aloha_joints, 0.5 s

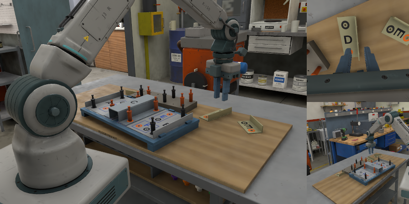R joints 20 40 -10 86 8 56 -3, 579 -252 955, -1 1 -100, -48 -88 -1, 26. Torso joints 528. Camera -271 -437 1254, 83 44 -35, 45 -89 -5
[0.342, 0.695, -0.173, 1.492, 0.142, 0.979, -0.054, 0.23, 0.528]

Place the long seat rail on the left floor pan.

[0.345, 0.719, -0.168, 1.492, 0.146, 0.947, -0.058, 0.23, 0.528]
